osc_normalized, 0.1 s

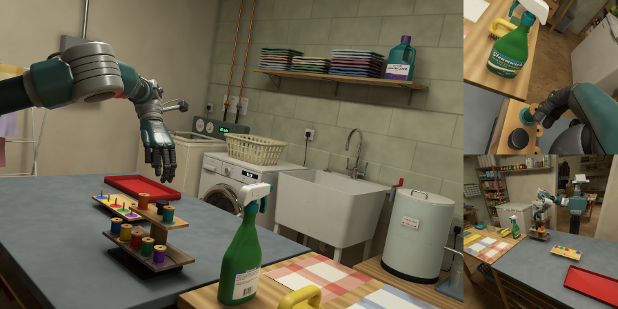R 566 -269 228, 9 -1 -100, -26 -96 -1, 45, tips 15 17 125, 24 77 125, 6 76 125, -10 40 66, -22 39 60. Base. Camera -45 -1072 454, 72 68 -15, 69 -71 15

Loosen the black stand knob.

[-0.004, -0.023, -0.008, 0.009, 0.038, -0.043, 0.06, 0.000, 0.000, 0.000, 0.000, 0.000, 0.000, 0.000, 0.000, 0.000, 0.000, 0.000, 0.000, 0.000, 0.000, 0.000, 0.000, 0.000, 0.000]
